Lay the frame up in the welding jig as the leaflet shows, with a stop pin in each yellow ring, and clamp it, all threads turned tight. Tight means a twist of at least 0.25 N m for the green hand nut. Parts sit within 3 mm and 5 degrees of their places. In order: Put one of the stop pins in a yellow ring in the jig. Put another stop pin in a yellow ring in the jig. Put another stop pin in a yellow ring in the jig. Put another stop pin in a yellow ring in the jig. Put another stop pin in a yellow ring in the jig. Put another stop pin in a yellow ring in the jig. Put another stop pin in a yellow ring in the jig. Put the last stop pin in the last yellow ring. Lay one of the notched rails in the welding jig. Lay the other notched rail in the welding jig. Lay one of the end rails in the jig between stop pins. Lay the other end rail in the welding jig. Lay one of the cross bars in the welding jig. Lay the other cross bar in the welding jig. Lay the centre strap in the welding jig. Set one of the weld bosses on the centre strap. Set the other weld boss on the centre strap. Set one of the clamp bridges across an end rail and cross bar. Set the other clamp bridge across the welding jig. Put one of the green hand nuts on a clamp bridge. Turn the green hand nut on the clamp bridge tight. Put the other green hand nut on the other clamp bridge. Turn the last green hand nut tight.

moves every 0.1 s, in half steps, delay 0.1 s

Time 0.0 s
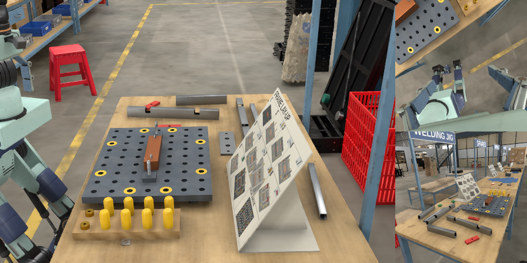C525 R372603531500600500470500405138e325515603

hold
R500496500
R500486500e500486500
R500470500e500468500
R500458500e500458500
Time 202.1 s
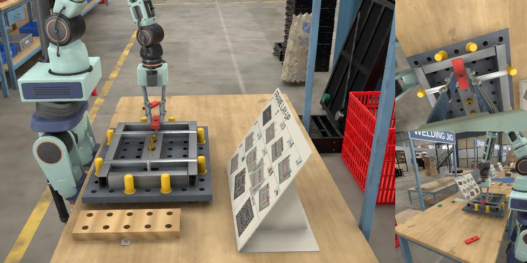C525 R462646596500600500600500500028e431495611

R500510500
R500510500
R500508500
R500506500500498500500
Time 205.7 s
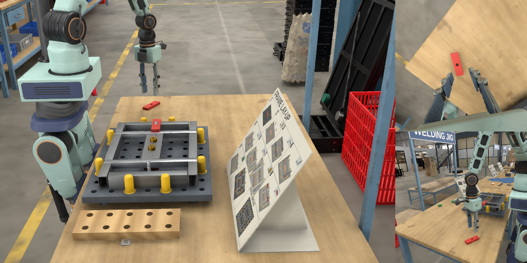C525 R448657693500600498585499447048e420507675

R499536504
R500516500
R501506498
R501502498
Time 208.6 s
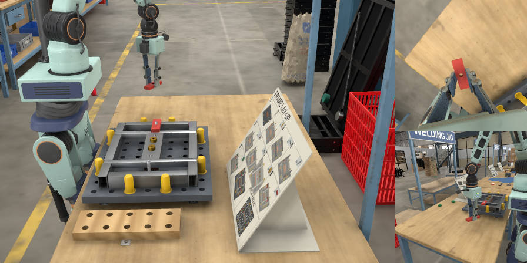C525 R455638675500600501588500453028e414492651

R538484383498490499500
R538492383498488499500
R538498383497488501500
R533500382497488501500
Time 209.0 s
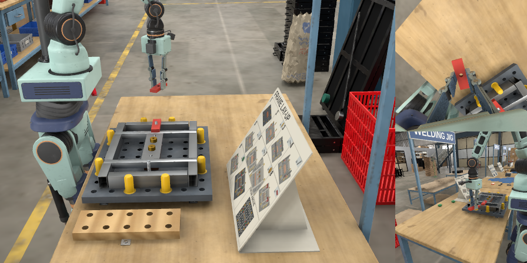C525 R463635649500600501592500460028e418490639

R530500380498488499500
R526500379498488499500
R521500378498488499500e523506460
R517500378498488499500e523506460
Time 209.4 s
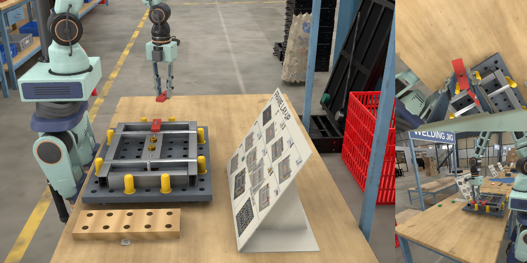C525 R469635623500600501595500469028e423490629

R510500378498488499500e522508454
R506500375498488499500
R501500376497488501500
R496498376497488501500
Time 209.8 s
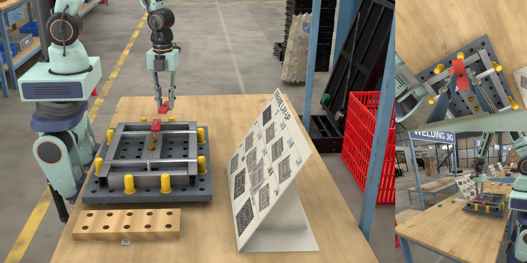C525 R471635595500600501597500478028e428492617

R491500379498490499500
R488498377498490499500
R485500378498488499500
R484500379498488499500
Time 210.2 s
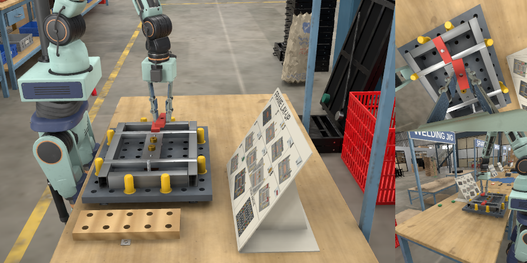C525 R469635572500600501599500485028e430494607

R483502381497488501500e512524445
R481502380497488501500e513528443
R482508383498490499500e509532438
R483512391498490499500e506534436
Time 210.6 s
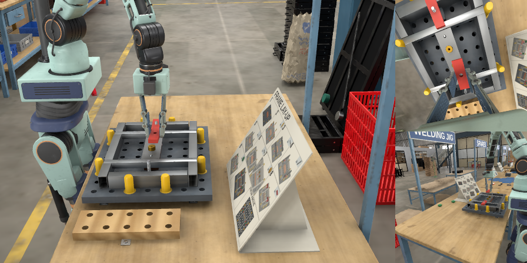C525 R464636542500600500600500495028e432502590

R485520416497492501500
R492526445497496501500
R497522476498498499500
R499514494
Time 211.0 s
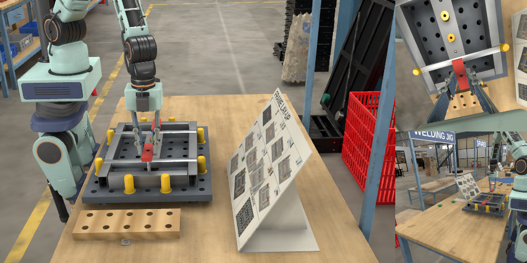C525 R462641526499600500600501500028e434508580

hold
hold
R502498501
hold
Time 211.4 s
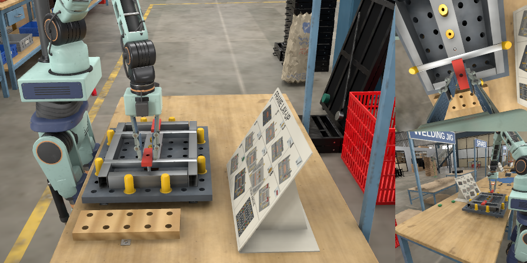C525 R462642526500600500600500500028e434508580

hold
hold
R500500500
R500504500
R500508500
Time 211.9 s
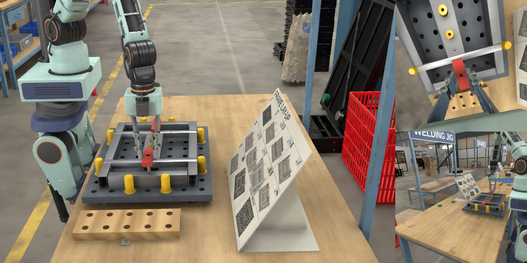C525 R462643526500600500600500500028e434508580

R500510500
R500510500
R500508500
R500508500
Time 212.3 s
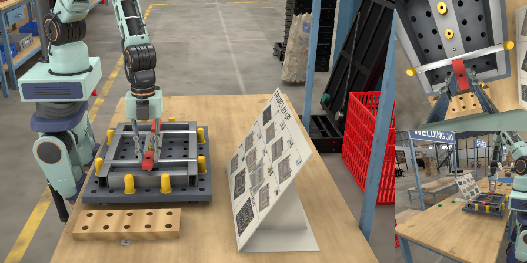C525 R462645526500600500600500500028e435510579

R500510500
R500510500
R499510502
R500510500
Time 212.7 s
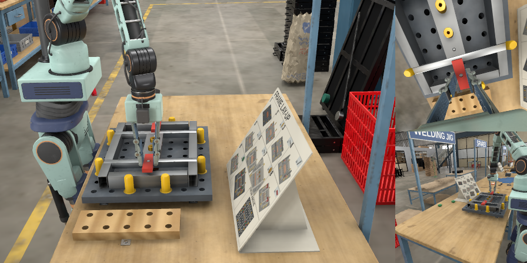C525 R462648526500600500600500500028e435511578

R502510501
R502508501
hold
hold
R500502500500500500513
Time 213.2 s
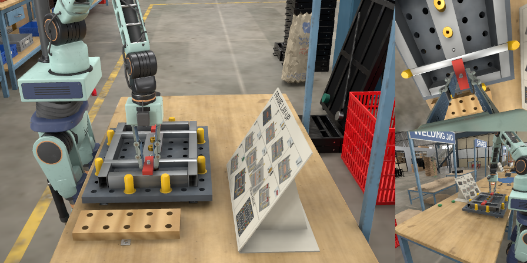C525 R462649526500600500600500500028e436512577

hold
hold
hold
R500494500
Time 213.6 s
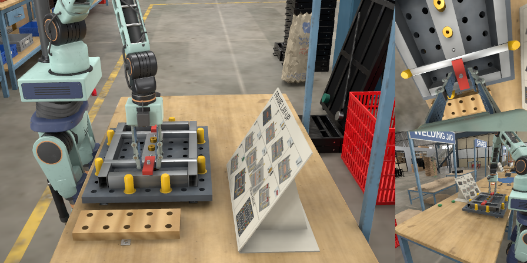C525 R462649526500600500600500500041e436512577

R500484500
R505472506499498502520
R518460523497496501500
R538462543494494498500
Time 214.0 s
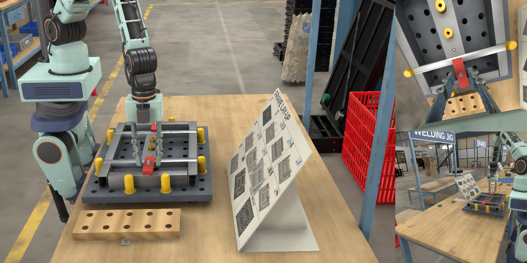C525 R463645527500600499600500501043e435508581

R558478567492490497500
R576494584491488496500
R579500589491488496500e531490568
R579500586491486496500e534496570
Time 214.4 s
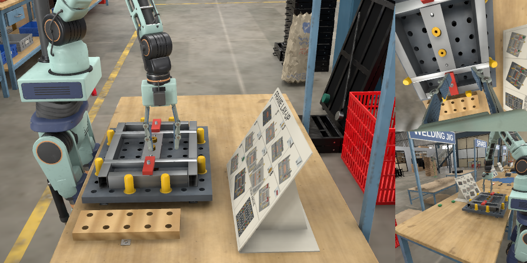C525 R476641542503600493600498509061e439504594

R582500581490486498500e533502569
R588502576488486496500e535510566
R594502568488488496500e539516563
R601500561488488496500e541524560
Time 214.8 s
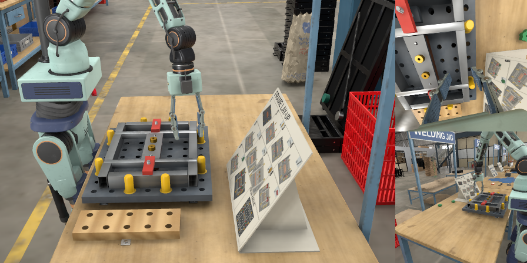C525 R495641560506599485598497519061e447506609

R606500551488486496500e542532556
R611500543488486496500e545540551
R614500533490486498500e546548542
R617500525490486498500
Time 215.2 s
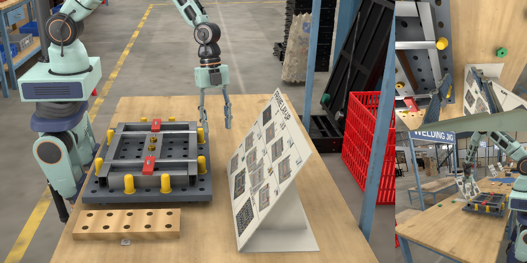C525 R519641571510597476596497529061e457515620

R615500517488488496500
R616500515488488496500
R616504515488486496500
R599526512490488498500
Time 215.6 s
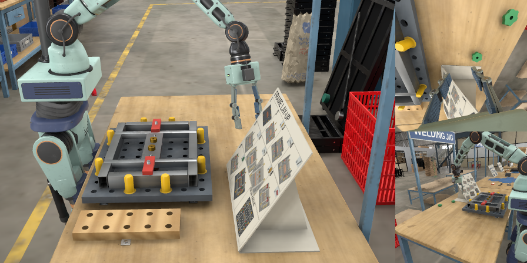C525 R544641575513594469592500538061e467530624

R565564508492494497500
R531584504497496498500
R510576500e519554504
R501552498e511534505
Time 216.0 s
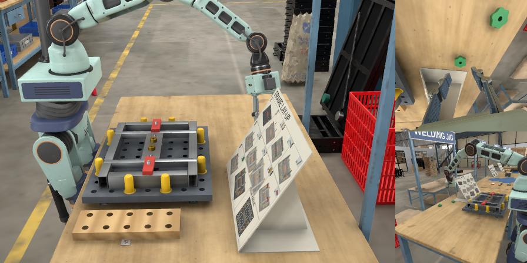C525 R557654577515593466590501543061e474546625

R498530499e507518500
R499510497e501504498
hold
R500500500
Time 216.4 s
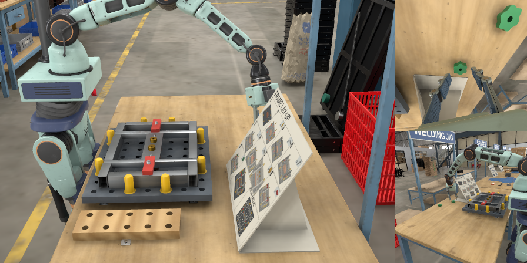C525 R557660577516593466590501543061e475549625

hold
hold
R500508500500502500500
R500518500
R500528500
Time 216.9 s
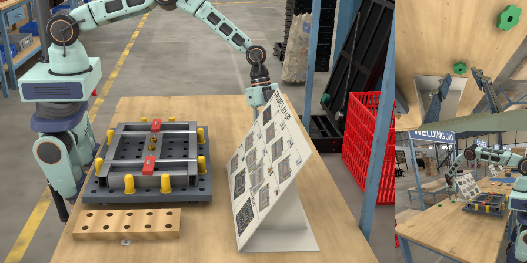C525 R557661577516593466591500542061e475550625

R500532500
R500524500
R500512500500500500470
R502502501
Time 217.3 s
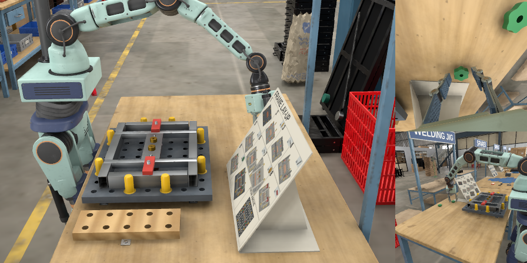C525 R557667577515593466591501542061e476554625

hold
hold
hold
hold
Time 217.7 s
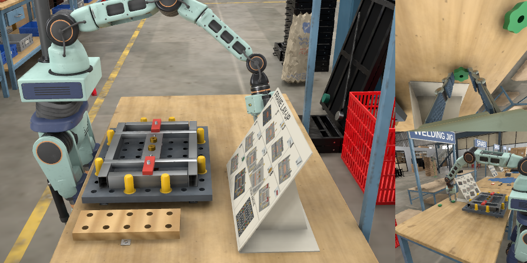C525 R557667577515593466591501542042e476554625

R500498500
R500488500
R497470501
R492442502500504500500
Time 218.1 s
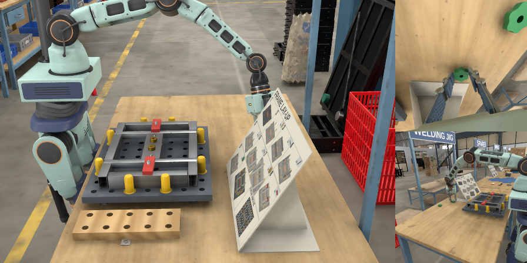C525 R557665577516593466591500542041e475551625

R482420505500508500500
R462406510503514499500
R438404513504522501500
R414414518506532502500
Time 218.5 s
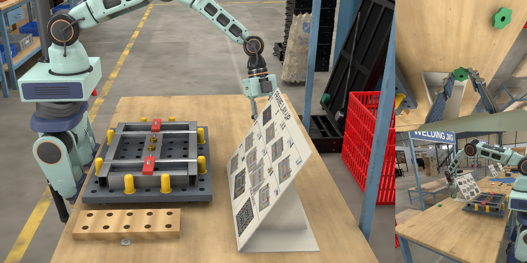C525 R551647578514593466594499535041e469533629

R396436523507540505500e451422539
R385458525507544505500e450434543
R379472528505546503500
R374484527502548504500
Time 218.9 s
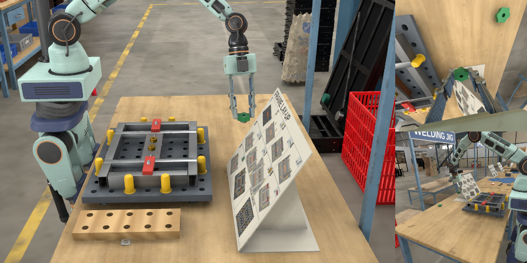C525 R528634583504595468600498507041e457517637

R374492527501548506500
R376500528501548506500
R376502528499548504500e460472536
R374504527497548505500e461478539
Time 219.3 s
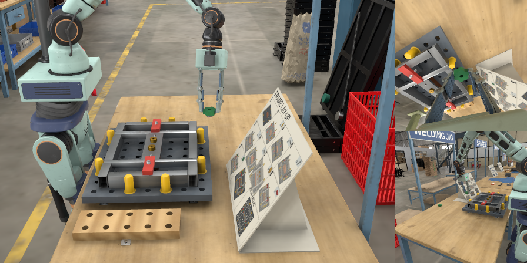C525 R501633589492595470596499472041e447509644

R373506529497548505500e463480535
R379510528495546507500
R385514525494544505500
R411522519494534505500
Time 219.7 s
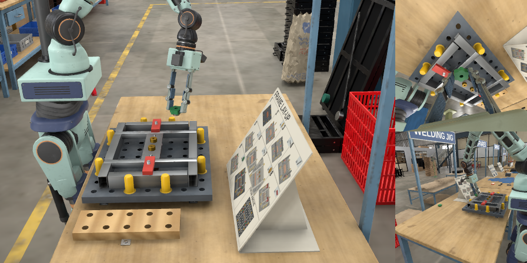C525 R475634595480594472581500441041e439504650

R439528514497524505500
R471524507
R492516502
R500506500500500500500
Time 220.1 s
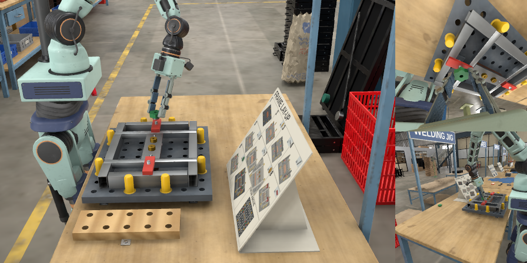C525 R463639597473593473571500430041e440506652

hold
hold
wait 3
R500504500
R500508500499500497500
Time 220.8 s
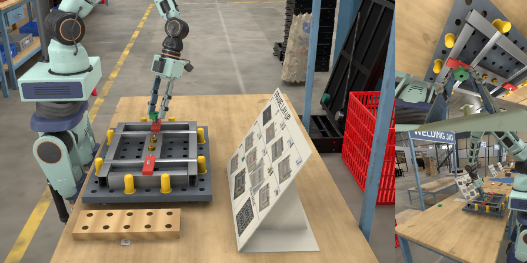C525 R463640597474593473571500430041e441506652

R502510501
R500510500500500500500
R501510498
R500500500
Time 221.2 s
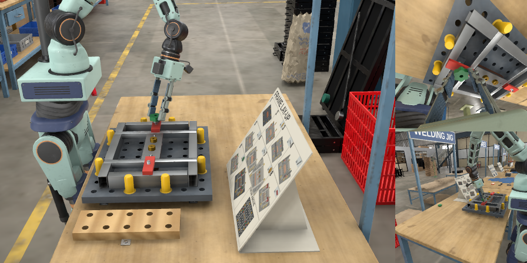C525 R463642597474593473571499430042e442507652

hold
hold
hold
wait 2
R501500498500522500500
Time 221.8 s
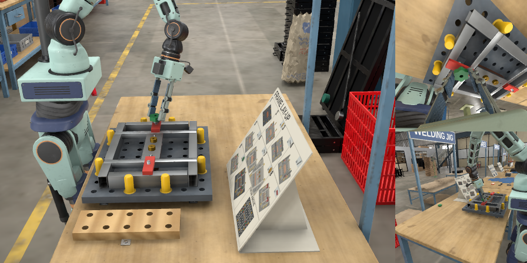C525 R463642597474593473571499430041e441507652

R502502497500546500500
R502502497500556500500
R502502497500556500500
R502502497500556500500
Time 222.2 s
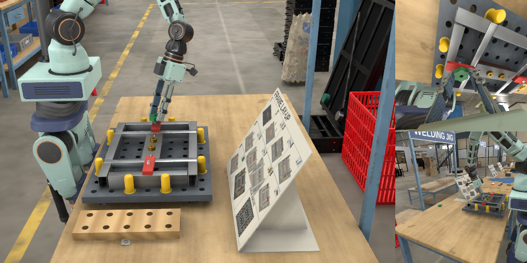C525 R464642597467593483545499411041e447510649

R502502497500556500500e526520484
R502502497500556500500
R501502496500554493500
R497504498499546463500
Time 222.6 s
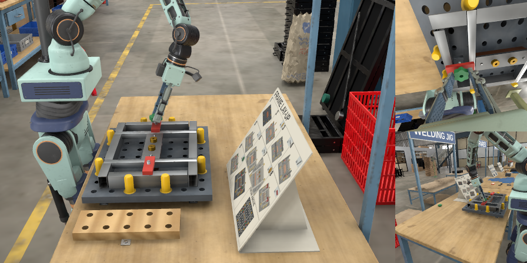C525 R464642596463593496509499400041e451513646

R494508501494540432500e407404448
R497506501496532461500e444442458
R507502500510520531500e548534477
R511500498516510565510e594576480
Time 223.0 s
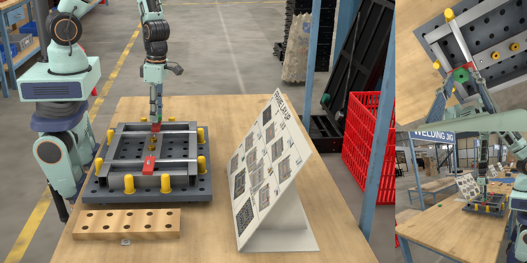C525 R463642596489599503477500403042e445505637

R507498497509504540500e556546478
R498498499
hold
R500500500502490497500
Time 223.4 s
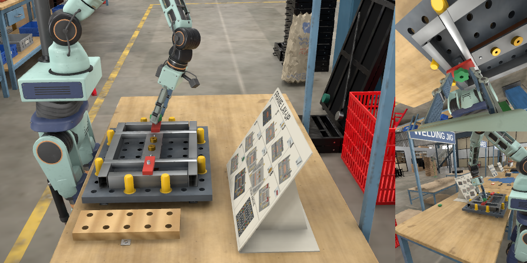C525 R464642595464593509474499403052e452511634

R500500500510468492500
R497500501517446485500
R497500501523428482500
R498500499523418482500
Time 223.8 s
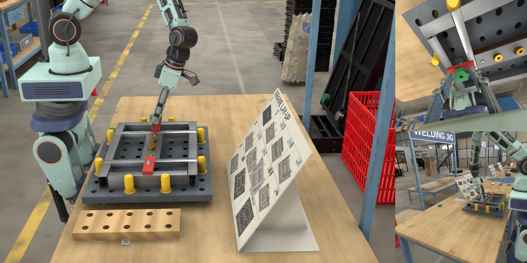C525 R464642595468594508503509401052e448506629

R500500500523414482500
R499500502520414482500
R497500501519414484500e471478475
R497500501516414484500
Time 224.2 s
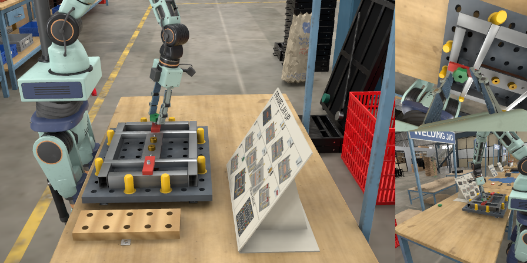C525 R463642596477597505564520426052e441500622

R498500499514414483500
R498500499513412485500
R497500501510410485500
R499500502509410487500
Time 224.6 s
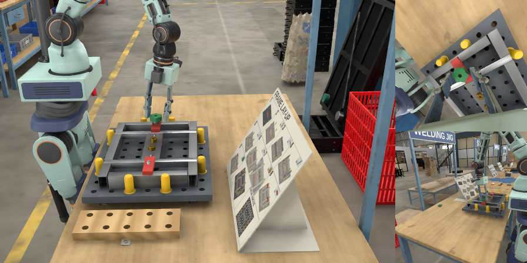C525 R463642595485599503597515484052e435496616

R497500501507410486500
R497502501505412486500
R497500501504412488500
R497500501502416490500
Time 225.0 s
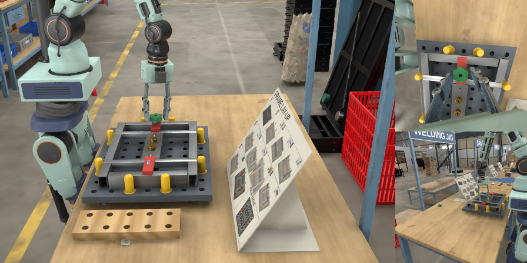C525 R462643596493600501591506542052e431494612

R498500499500426490500
R500500500498446492500e482496473
R502500501501472496500
hold
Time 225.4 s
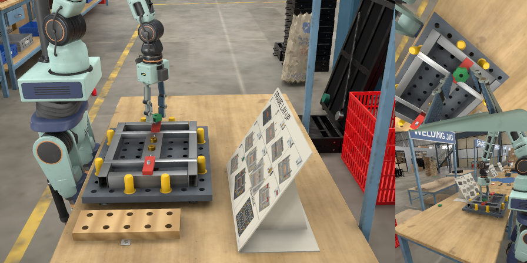C525 R462643596501600499554500584052e426493605

R500500500500500500500
hold
hold
R498502499500550500481e503502502
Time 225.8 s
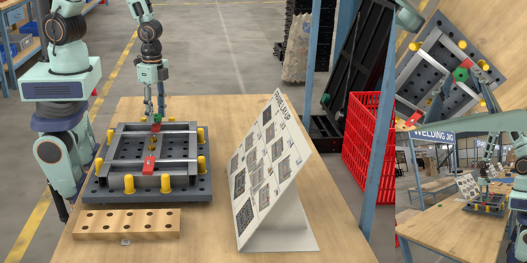C525 R462643596501600499553500585052e425493605

R497504501502600501500
R499504502502618501500
R499502502500620500500
R499502502500620500500
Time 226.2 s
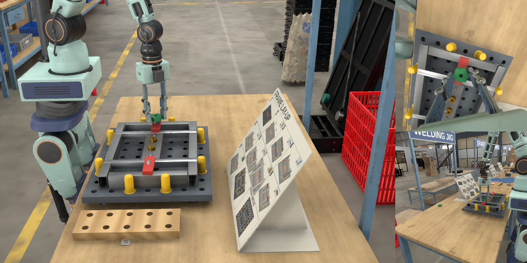C525 R462643596500600500591500542042e427493607

R499502502502620501500
R499502502500620500500
R500502500500620500500e514504536
R502502501502620501500
